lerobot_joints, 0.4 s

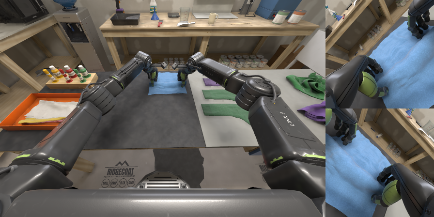R joints 81 18 -86 50 -109 54 -155, 693 -124 17, -7 2 -100, 98 20 -6, 44, tips 15 15 124, 21 72 125, 4 75 125, -12 68 122, -28 71 110. L joints 74 4 -61 38 49 -61 19, 703 58 17, -6 0 -100, -97 21 6, 44, tips 15 -13 124, 21 -70 125, 4 -75 126, -12 -66 122, -28 -68 109. Torso joints 353. Base. Head 0 52. Camera 99 0 495, 61 0 -79, 0 -100 0
{"right_j1.pos": 81.2, "right_j2.pos": 18.1, "right_j3.pos": -86.2, "right_j4.pos": 49.9, "right_j5.pos": -109.4, "right_j6.pos": 53.6, "right_j7.pos": -154.6, "right_grip.pos": 45, "right_thumb_x.pos": 15.0, "right_thumb_y.pos": 15.0, "right_thumb_z.pos": 124.4, "right_index_x.pos": 20.9, "right_index_y.pos": 71.6, "right_index_z.pos": 125.2, "right_middle_x.pos": 4.0, "right_middle_y.pos": 75.4, "right_middle_z.pos": 125.1, "right_ring_x.pos": -12.1, "right_ring_y.pos": 68.5, "right_ring_z.pos": 121.6, "right_little_x.pos": -28.0, "right_little_y.pos": 71.2, "right_little_z.pos": 109.6, "left_j1.pos": 74.2, "left_j2.pos": 3.8, "left_j3.pos": -61.3, "left_j4.pos": 37.6, "left_j5.pos": 49.2, "left_j6.pos": -60.7, "left_j7.pos": 19.0, "left_grip.pos": 46, "left_thumb_x.pos": 15.0, "left_thumb_y.pos": -13.1, "left_thumb_z.pos": 124.3, "left_index_x.pos": 21.2, "left_index_y.pos": -70.0, "left_index_z.pos": 125.0, "left_middle_x.pos": 4.0, "left_middle_y.pos": -74.5, "left_middle_z.pos": 125.7, "left_ring_x.pos": -12.5, "left_ring_y.pos": -65.6, "left_ring_z.pos": 121.7, "left_little_x.pos": -27.9, "left_little_y.pos": -67.9, "left_little_z.pos": 109.4, "t1.pos": 353.4, "forward.pos": 0.0, "left.pos": 0.0, "turn_left.pos": 0.0, "pan.pos": 0.0, "tilt.pos": 52.1}

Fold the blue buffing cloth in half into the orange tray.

{"right_j1.pos": 81.1, "right_j2.pos": 20.4, "right_j3.pos": -86.9, "right_j4.pos": 54.8, "right_j5.pos": -110.6, "right_j6.pos": 54.3, "right_j7.pos": -151.3, "right_grip.pos": 56, "right_thumb_x.pos": 15.0, "right_thumb_y.pos": 13.8, "right_thumb_z.pos": 124.4, "right_index_x.pos": 20.9, "right_index_y.pos": 79.3, "right_index_z.pos": 125.1, "right_middle_x.pos": 4.0, "right_middle_y.pos": 83.4, "right_middle_z.pos": 125.1, "right_ring_x.pos": -12.1, "right_ring_y.pos": 81.2, "right_ring_z.pos": 121.6, "right_little_x.pos": -27.8, "right_little_y.pos": 82.8, "right_little_z.pos": 109.3, "left_j1.pos": 73.7, "left_j2.pos": 6.4, "left_j3.pos": -64.4, "left_j4.pos": 42.8, "left_j5.pos": 50.7, "left_j6.pos": -61.8, "left_j7.pos": 22.3, "left_grip.pos": 40, "left_thumb_x.pos": 15.0, "left_thumb_y.pos": -15.2, "left_thumb_z.pos": 124.3, "left_index_x.pos": 21.2, "left_index_y.pos": -67.6, "left_index_z.pos": 125.6, "left_middle_x.pos": 4.0, "left_middle_y.pos": -70.5, "left_middle_z.pos": 124.7, "left_ring_x.pos": -12.5, "left_ring_y.pos": -64.2, "left_ring_z.pos": 121.7, "left_little_x.pos": -27.9, "left_little_y.pos": -65.7, "left_little_z.pos": 109.4, "t1.pos": 353.2, "forward.pos": -0.1, "left.pos": 0.0, "turn_left.pos": 0.0, "pan.pos": 0.1, "tilt.pos": 52.1}
